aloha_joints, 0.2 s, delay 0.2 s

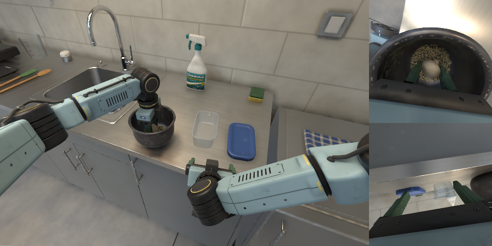R joints 83 -6 -126 97 -161 78 -57, 455 87 33, 83 15 -54, -18 98 0, 110. L joints 56 42 -56 73 64 -92 -56, 524 340 32, 0 0 -100, 99 17 0, 42. Torso joints 387. Camera 99 32 517, 69 29 -66, 38 -92 0
[0.980, 0.732, -0.986, 1.283, 1.117, -1.599, -0.983, 0.38, 1.447, -0.100, -2.205, 1.687, -2.812, 1.366, -0.996, 1.00, 0.387]

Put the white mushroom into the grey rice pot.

[0.974, 0.729, -0.987, 1.277, 1.113, -1.589, -0.984, 0.36, 1.447, -0.100, -2.205, 1.686, -2.813, 1.366, -0.996, 1.00, 0.387]
